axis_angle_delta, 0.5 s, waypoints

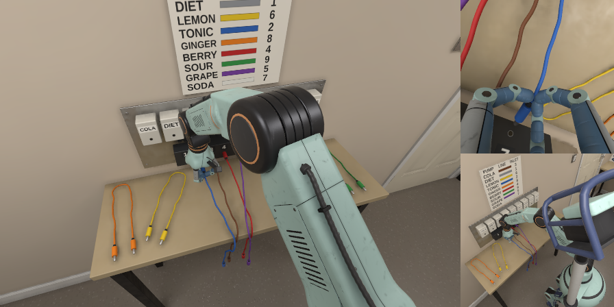R 566 143 911, 4 0 -100, 2 100 0, 0, tips 0 -14 133, 5 1 134, -4 3 134. Base. Camera 52 187 1515, 69 -20 -69, -28 -96 0

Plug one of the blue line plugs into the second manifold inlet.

position: 2.0 0.2 0.1; gripper: 0.2; thumb: 0.0 1.1 -0.7; index: -1.5 -0.7 -1.3; middle: 1.5 -0.8 -1.3
